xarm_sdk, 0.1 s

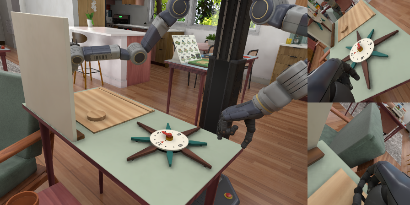R 534 -566 819, 0 -1 -100, 21 -98 1, 3, tips 18 33 106, 18 58 108, 6 45 63, -10 42 56, -22 41 51. L 432 301 897, 0 0 -100, -13 99 0, 35, tips 15 -12 124, 15 -81 126, 7 -44 75, -10 -40 66, -22 -39 60. Base. Camera 1006 496 1217, -70 -62 -37, -68 73 6
right.set_servo_cartesian([534.1, -565.7, 819.5, 179.6, 0.2, 12.3])
right.set_gripper_position(29)
right.move_thumb(18.3, 33.1, 106.2)
right.move_index(18.5, 58.2, 107.7)
right.move_middle(6.2, 44.6, 62.6)
right.move_ring(-9.7, 41.7, 56.3)
right.move_little(-21.9, 41.2, 51.3)
left.set_servo_cartesian([432.0, 300.9, 897.3, -179.9, -0.1, -172.7])
left.set_gripper_position(312)
left.move_thumb(15.0, -12.3, 124.3)
left.move_index(14.7, -81.4, 125.6)
left.move_middle(6.5, -43.8, 74.6)
left.move_ring(-9.9, -40.3, 66.4)
left.move_little(-21.5, -39.1, 60.0)
base.move(0.0, 0.0, 0.0)

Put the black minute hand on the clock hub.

right.set_servo_cartesian([496.8, -560.3, 838.9, 179.5, 0.2, 23.8])
right.set_gripper_position(4)
right.move_thumb(17.3, 36.2, 104.2)
right.move_index(19.3, 53.4, 105.8)
right.move_middle(6.3, 44.2, 62.8)
right.move_ring(-10.2, 42.8, 55.7)
right.move_little(-21.3, 40.6, 51.5)
left.set_servo_cartesian([431.5, 300.9, 897.6, -179.8, -0.1, -172.7])
left.set_gripper_position(310)
left.move_thumb(15.1, -12.4, 124.3)
left.move_index(15.4, -80.8, 125.3)
left.move_middle(6.5, -43.8, 74.7)
left.move_ring(-10.2, -40.7, 65.8)
left.move_little(-21.3, -39.1, 60.0)
